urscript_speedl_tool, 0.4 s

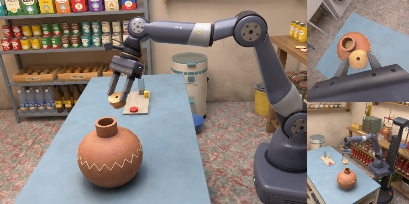R -138 367 825, -38 85 -38, -71 0 70, 55. Base. Camera 1426, -2 44 90, 100 5 0

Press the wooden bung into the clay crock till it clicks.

speedl(in_tool([0.049, -0.047, 0.022, 0.08, -0.03, -0.13]), a=5)
rq_move(151)
set_base([0.000, 0.000, 0.000])
